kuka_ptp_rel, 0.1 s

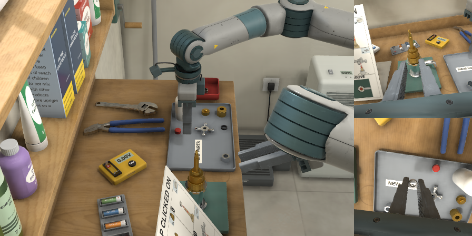R joints 93 24 -92 70 -88 90 -143, 739 -165 916, 0 0 -100, 15 -99 0, 19. L joints 112 6 -118 137 46 -109 142, 566 44 1010, 90 14 -42, 16 -99 0, 26. Torso joints 643. Base. Camera 554 853 1775, 16 -76 -62, -98 -20 -1

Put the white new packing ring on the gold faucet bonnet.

R: PTP_REL {A1 1.45, A2 -1.12, A3 0.66, A4 -0.20, A5 0.92, A6 1.52, A7 1.05}
R: GRIP(0.0)
